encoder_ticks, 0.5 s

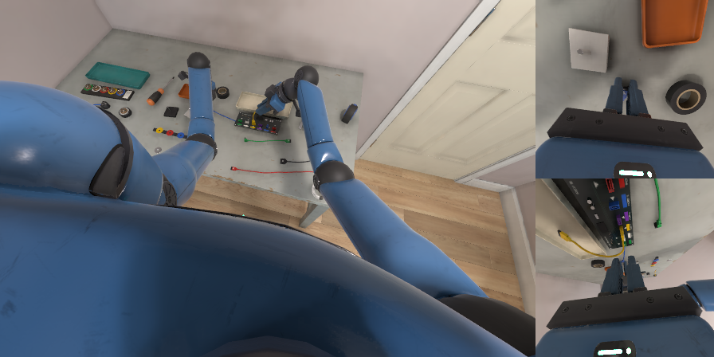R joints -31 47 57 38 -85 -62, 583 248 113, -8 67 -74, -99 -12 0, 14. L joints 27 37 68 -9 -99 -129, 587 518 20, 3 19 -98, 99 -17 -1, 13. Torso joints 573. Camera 85 22 695, 37 14 -92, 37 -93 0
1693,2582,2699,2478,1083,1338,14,2359,2470,2826,1942,924,581,13,573

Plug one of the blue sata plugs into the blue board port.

1694,2582,2699,2478,1083,1337,14,2372,2490,2792,1945,946,566,0,573
